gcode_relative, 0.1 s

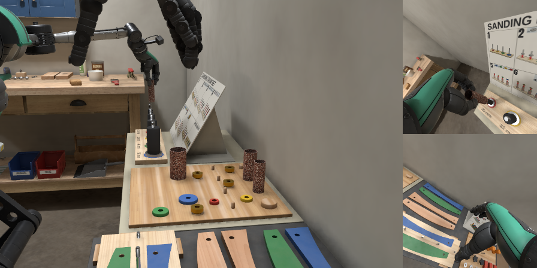R 417 -384 414, 0 0 -100, 100 0 0, 96, tips 15 -12 123, 21 106 124, 4 106 125, -13 107 122, -28 104 102. L 425 747 224, 0 0 -100, -47 -88 0, 17, tips 16 -30 124, 24 -61 125, 6 -64 125, -10 -43 56, -22 -42 51. Base. Camera 439 -808 445, 12 95 -27, 99 -12 1

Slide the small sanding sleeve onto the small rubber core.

T2 G91 G1 X-2.0 Y5.7 Z-1.2 A0.0 B0.0 C0.2 S2.7
